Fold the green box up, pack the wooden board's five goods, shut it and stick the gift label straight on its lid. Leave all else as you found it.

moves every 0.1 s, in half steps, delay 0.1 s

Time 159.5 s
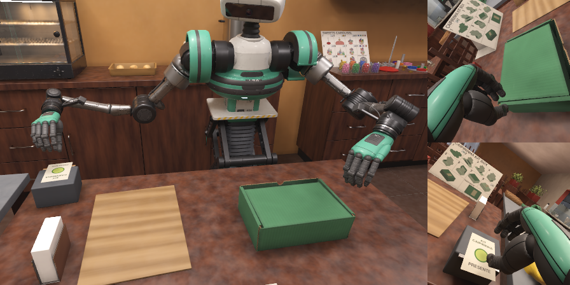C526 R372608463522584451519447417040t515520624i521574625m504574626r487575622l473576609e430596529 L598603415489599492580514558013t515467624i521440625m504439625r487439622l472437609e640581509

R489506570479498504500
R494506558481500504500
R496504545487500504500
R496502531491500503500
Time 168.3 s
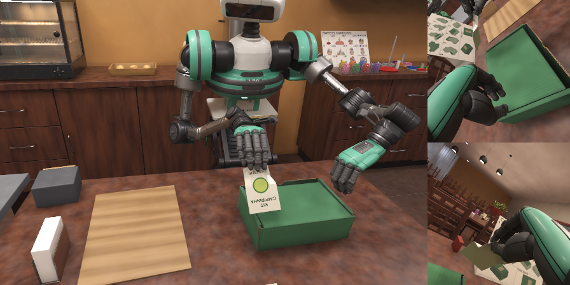C526 R536589406513564424508423437000t515541624i521551625m504551626r488548621l472549609e472614512 L591606413495600499595505531013t515467624i521440625m504439625r487439622l472437609e631577497

R612510540482478498500t502508497e509498486
R598520534484480498500t502510497i499493497e509498489
R577536526489484500500t502511496e502496487
R545546516493490501500e497498497
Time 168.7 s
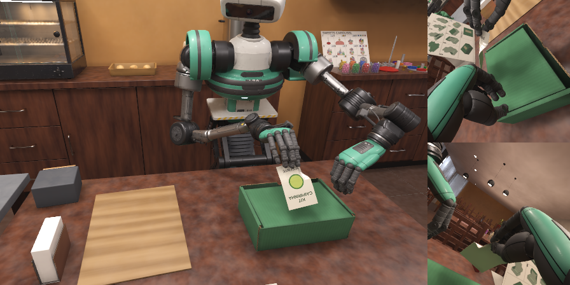C526 R558592414525554420515416448000t515541624i521551625m504551626r488548621l472549609e474614510 L591606413496600499595505531013t515467624i521440625m504439625r487439622l472437609e631577497

R517552509497496500500t502507498i499495498m500498499e494502508
R501552510501498499500
R497546514504500502500t503507498
R495542521508500503500
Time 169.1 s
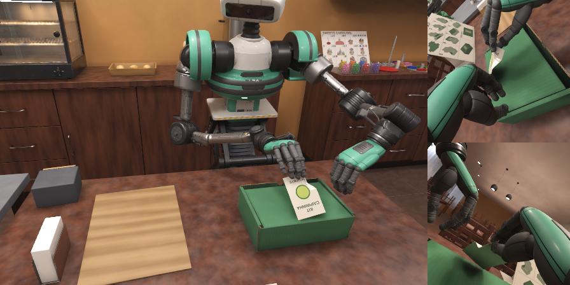C526 R561602417528553420517415450000t515541624i521551625m504551626r488548621l472549609e473614511 L591607413495600499595505531013t515467624i521440625m504439625r487439622l472437609e631577497

R494538525511500503500
R494538525513500505500e495504530
R495538524513500505500e499504528
R497540520513500505500
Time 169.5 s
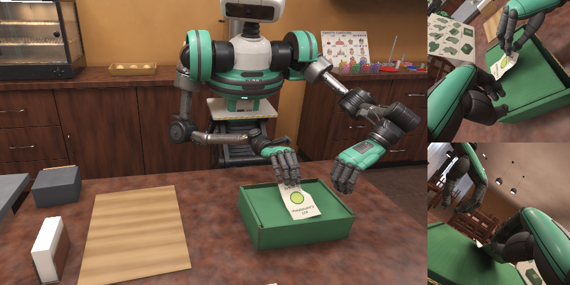C526 R560609421526559423519419444000t515541624i520551625m504551626r488548621l472549609e471615516 L591606413495600499595505531013t515467624i521440625m504439625r487439622l472437609e631577497

R497538514511500503500
R497526508
hold
R500504500501500501500
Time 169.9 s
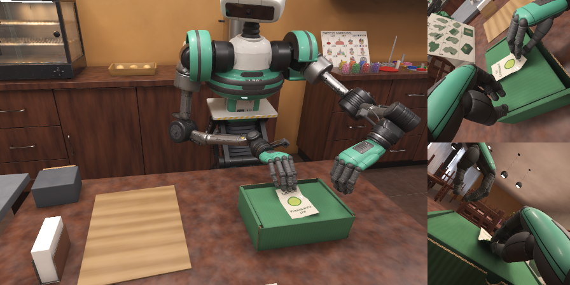C526 R560617424525565428521424439000t515541624i520552626m504551626r488548621l472549609e471615520 L591606413495600499595505531013t515467624i521440625m504439625r487439622l472437609e631577497

hold
hold
L469506491
L437514483
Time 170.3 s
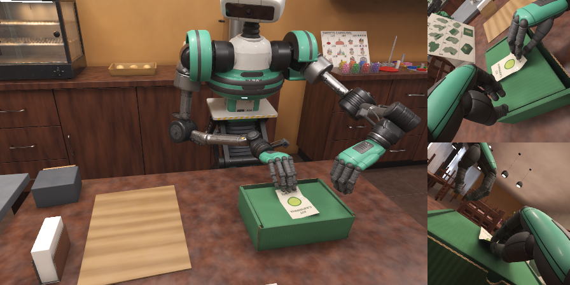C526 R560617424525565428521424439000t515540624i520552626m504551626r488548621l472549609e471615520 L591606413495600499595505531013t515467624i521440625m504439625r487439622l472437609e631577497

L420516479
L421516478
L423514479
L426516479497500500500
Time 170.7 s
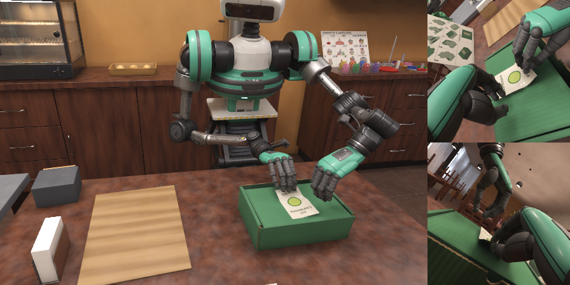C526 R560617424525565428521424439000t516540624i520552626m504551626r488548621l472549609e471615520 L575610408496600499595504531013t515467624i521440625m504439625r487439622l472437609e624578492

L441524484
L459532489
L479538495
L490536498
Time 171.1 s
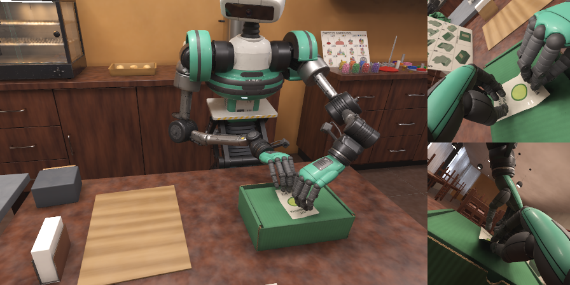C526 R560617424525565428521424439000t516540624i520552626m504551626r488548621l472549609e471615520 L564615405496600498595505531013t515467624i521440625m504439625r487439622l472437609e616579489

L496524498
hold
Rt500510497i500494498 L500512500
Rt500511496 Lt499499500
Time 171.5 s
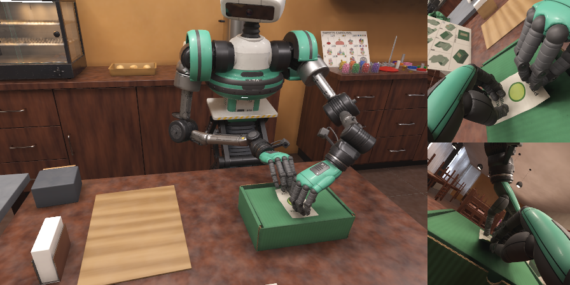C526 R560617424524565428522424439000t516539625i520551625m504551626r488549621l472549609e471615520 L563618405496600498595505531013t516467624i521440625m504439625r487439622l472437609e614580489

Rt500509497i500495498m500498499
Rt500503499i500499499m500499500
Rt500499500i500501500m500501500r500501500
Rt500498500i499502500m500502500l500502500
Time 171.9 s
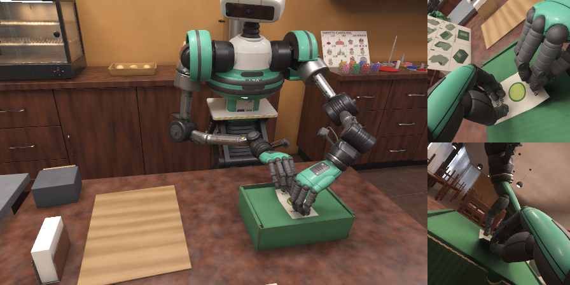C526 R560617424524565428522424439000t516539625i521551625m504551626r488549622l472549609e471615520 L563618405496600498595505531013t516467624i521440625m504439625r487439622l472437609e614580489

Rt500498500i499502500m500503500r500503500l500503500 Lt498499500
Rt500497500i500503500m500503500r500503500l500504500
Rt500494500i500506500m500507500r500508500l500506500
Rt499491499i500509500m500509499r500511500l499512500
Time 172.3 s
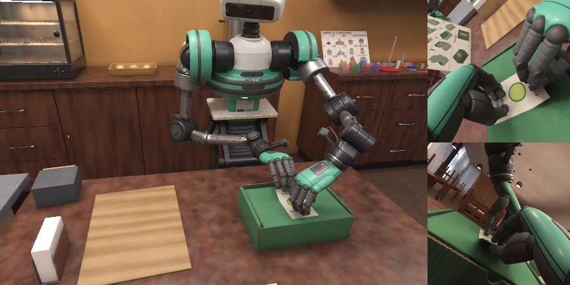C526 R560617424524565428521424439003t516536625i520554625m504555626r488552621l472552609e471615520 L563618405496600498595504531013t516468624i521440625m504439625r487439622l472437609e614580489

Rt499491499i500508500r500508500l500510500
Rt498492499i501505500r500506500 Lt498498500
Rt498492500l501504500
hold
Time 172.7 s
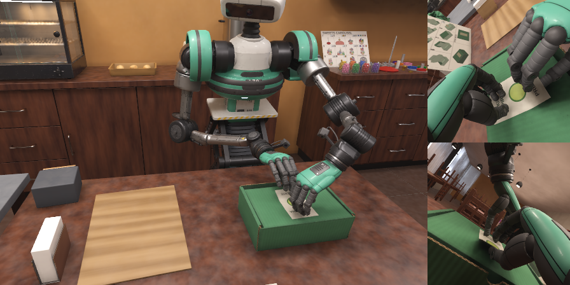C526 R560617424525565428521424439016t516531623i521562625m504563625r488562621l472563609e471615520 L563618405496600498595504531013t516467624i521440625m504439625r487439622l472437609e614580488

Rt498493501l500502500 Lt497498500
Rt497493501
hold
hold
Rt498494501
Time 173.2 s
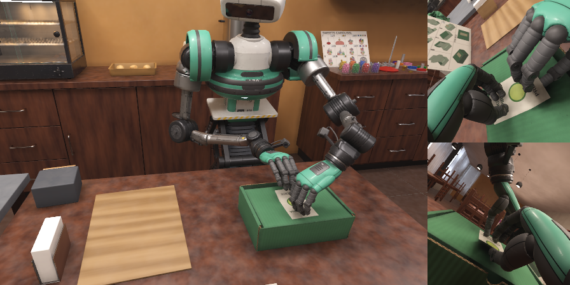C526 R560617424525565428521424439019t515529623i521563625m504563625r488563621l473565609e471615520 L563618405496600498595504531013t515467625i521440625m504439625r487439622l472437609e614580489

R497500503t498494502
R494496511
R492492521500502500500t499496502 Lt497498500
R488490534500504500500
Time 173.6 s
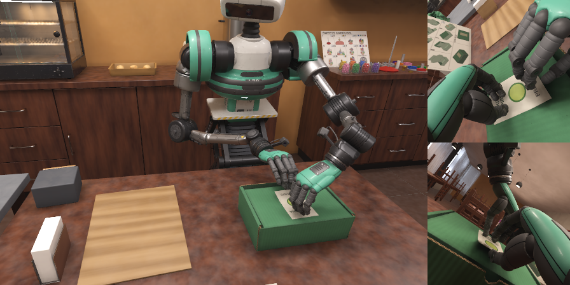C526 R559616426524565428521424439022t514526625i521563625m504563625r488563621l473565609e471615520 L563618405496600498595504531013t515467625i521440625m504439625r487439622l472437609e614580489

R478488538503504500500t500499500
R446480518508500503500t501505499
R414470487514494506500t501506499e413476480
R396464469517488506500t501505499e388458454 Lt497499499
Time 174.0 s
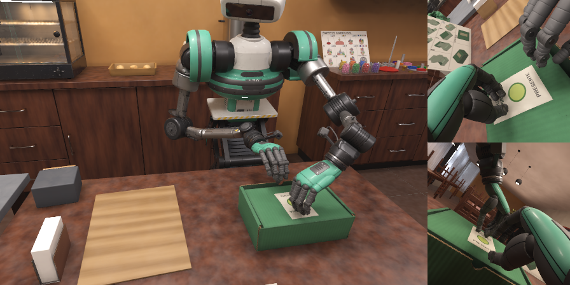C526 R551613432523568430521426436021t514527625i521563625m504563625r488563621l473565609e465615526 L563618405496600498595505531012t515466625i521440625m504439625r487439622l472437609e614580489

R395462464520488506500t501501500i500501500m500501500r500502500l500501500e381442447
R398466462518488508500t501500500e383428448
R401468456517488506500t500497500i500504500m500503500r500504500l500504500e385412451 Lt498498499
R404476448514486506500t500496500i500504500m500504500r500504500l500504500
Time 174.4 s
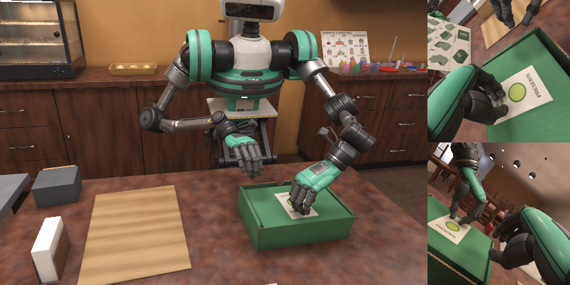C526 R530606425525577441531436430019t515530624i521564625m504564625r488565621l473566609e442604516 L563618405496600498595504531013t515467625i521440625m504439625r487439622l472437609e614579489

R404480439513488505500t500498500i500503500m500503500r500502500l500503500
R406486435513488505500t500495500i500505500m500506500r500505500l500505500
R409486432513488505500t500498500i500502500m500502500r500502500l500502500
R409486432511488506500t500492500i500507500m500507500r500507500l500507500
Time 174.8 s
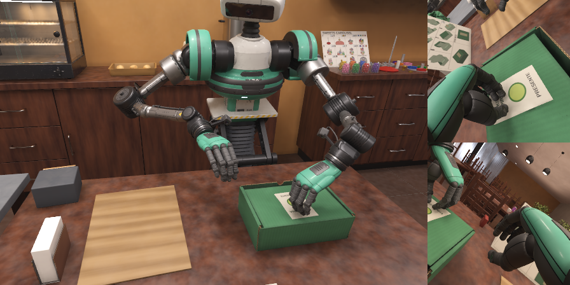C526 R510603413526583451540444427029t515525624i521569625m504569625r488569621l473571609e423583508 L563618405496600498595504531013t515467624i521440625m504439625r487439622l472437609e614580489

R414488435510490505500
R443490457507494502500l500505500
R478496482r500502500
R497502497
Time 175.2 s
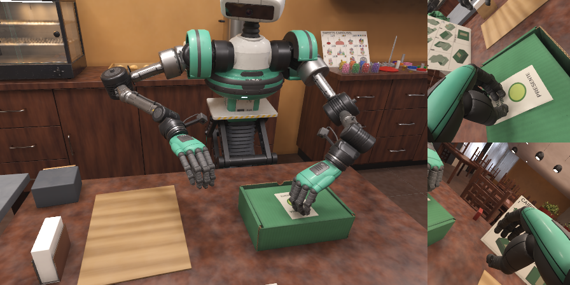C526 R496600403527586457546449427041t515519624i521575625m504575625r488575621l473577609e415563503 L563618405496600498595504531013t515467624i521440625m504439625r487439622l472437609e614579489

hold
L500512503
L495510518
L490510534t498498500
L489508544
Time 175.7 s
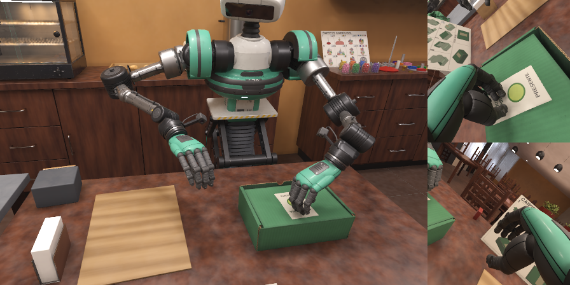C526 R496601403527586457546449427042t515518624i521575625m504575625r488576621l473578609e415563503 L563618406496600498595504531012t511467624i521440625m504439625r487439622l472437609e615580490

L490508548t504500501
L491506549t505502501
L490506548t506503501
L490506548t506504501
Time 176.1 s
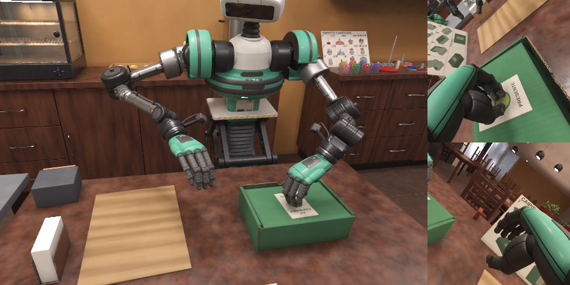C526 R496601403527586457546449427042t515518624i521575625m504575625r488576621l473578609e415563503 L560618415496600497595505531009t511463623i521440625m504439625r487439622l472437609e620585495

L490508545t505507501i500497500m500498500r500497500l500498500
L495506530503500500500t504512501i500493500m500493500r500493500l500493500
L498508513503500497500t504509501i500497500m500497500r500497500l500497500
L501508501504500496500t503514501i500494500m500494500r500494500l500494500
